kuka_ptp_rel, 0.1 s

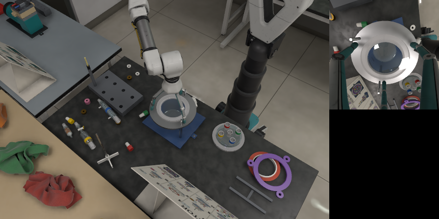R joints 80 42 -104 102 -102 71 103, 445 -125 136, 0 1 -100, -77 64 1, 175, tips 0 -94 200, 82 47 199, -81 47 200. Torso joints 462. Base. Camera 925 377 1130, -37 -43 -82, -73 68 -2

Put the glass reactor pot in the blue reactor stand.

PTP_REL {A1 0.50, A2 0.27, A3 0.20, A4 0.65, A5 0.32, A6 0.50, A7 0.21}
GRIP(169.2)
SET_thumb({thumb_x 0.0, thumb_y 5.3, thumb_z 0.4})
SET_index({index_x -4.9, index_y -3.1, index_z 0.1})
SET_middle({middle_x 5.7, middle_y -3.5, middle_z 0.1})
